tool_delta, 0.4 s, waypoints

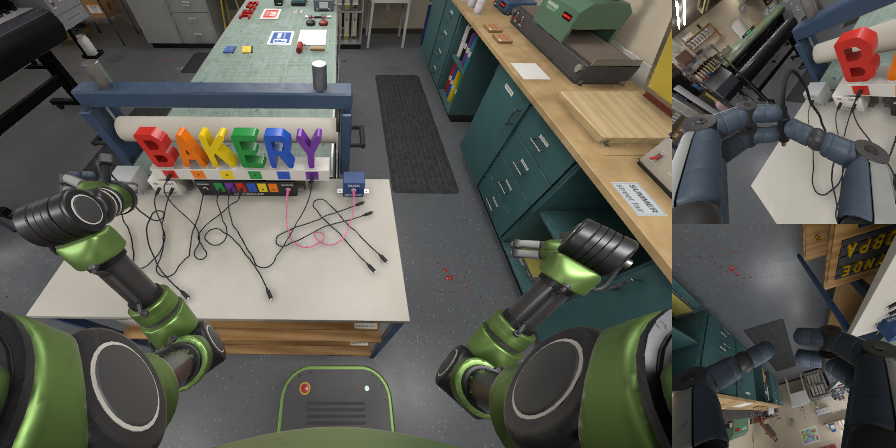R 485 585 319, -11 86 49, -98 -19 11, 18, tips 0 -18 130, 12 17 130, -12 17 130. L -535 408 406, -73 23 64, 61 63 48, 2, tips 0 9 125, 12 -10 130, -12 -10 130. Base. Head 0 55. Camera 747, 0 82 57, 100 0 0

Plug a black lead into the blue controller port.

R500500500500500500501t500500500i500501500m500501500 L545465502535525564498t500484489i500515490m500517489 B500500500
